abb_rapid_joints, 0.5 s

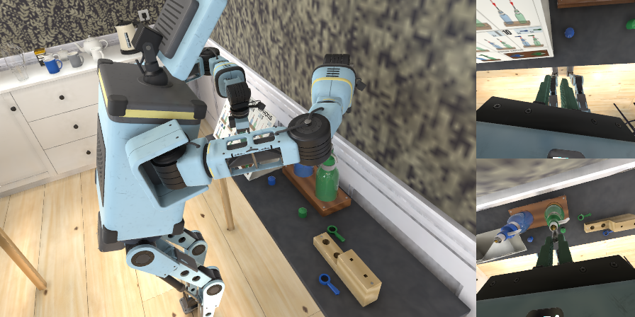R joints 119 30 -86 77 95 -100 49, 572 -188 339, 0 0 -100, -1 -100 0, 12. L joints 111 25 -94 122 88 -87 80, 356 62 219, 0 1 -100, -29 -96 -1, 20. Torso joints 452. Base. Camera -20 -923 941, 26 75 -61, 91 -40 -11
T_ROB_R: MoveAbsJ [119.1,30.0,-85.8,77.3,95.2,-99.8,48.5], vmax, fine, tool0;
T_ROB_R: g_MoveTo 11.7;
T_ROB_L: MoveAbsJ [110.7,25.4,-93.8,122.1,87.5,-87.4,79.8], vmax, fine, tool0;
T_ROB_L: g_MoveTo 19.7;
Set_torso [452.1];
Set_base [0.0,0.0,0.0];

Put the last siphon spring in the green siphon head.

T_ROB_R: MoveAbsJ [116.4,30.1,-86.3,78.5,93.4,-97.5,49.4], vmax, fine, tool0;
T_ROB_R: g_MoveTo 0.0;
Set_base [0.2,0.1,0.0];
